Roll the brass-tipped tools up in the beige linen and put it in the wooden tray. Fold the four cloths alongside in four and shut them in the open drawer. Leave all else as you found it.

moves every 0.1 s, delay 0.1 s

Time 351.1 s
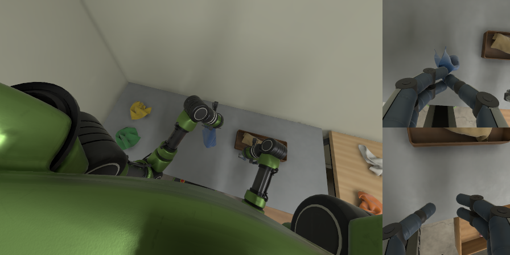C565 R583696291525597493593474474030t500476646i512523646m488523646e548649213 L526658326508597524595500470000t500506646i512494647m488495647e454651267 E518566

hold
hold
hold
hold
hold
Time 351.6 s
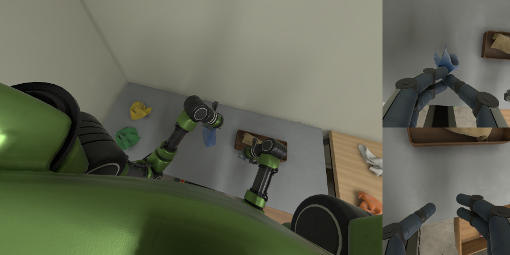C565 R583696291525597493593474474030t500476646i512523646m488523646e548649213 L526658326508597524595500470000t500506646i512494647m488495647e454651267 E518566

hold
hold
hold
hold
hold
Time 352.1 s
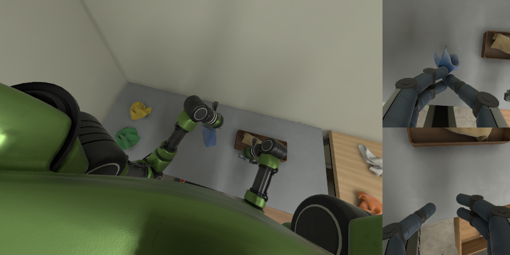C565 R583696291525597493593474474030t500476646i512523646m488523646e548649213 L526658326508597524595500470000t500506646i512494647m488495647e454651267 E518566

hold
hold
hold
L502499497
L505500495
L511500491
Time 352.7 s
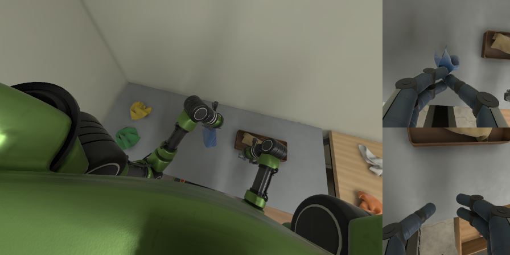C565 R583696291525597493593474474030t500476646i512523646m488523646e548649213 L526658326508597524595500470000t500506646i512494647m488495647e454651267 E518566

L517501487
L523503483
L527505480499500500500
L527507478
L525510478
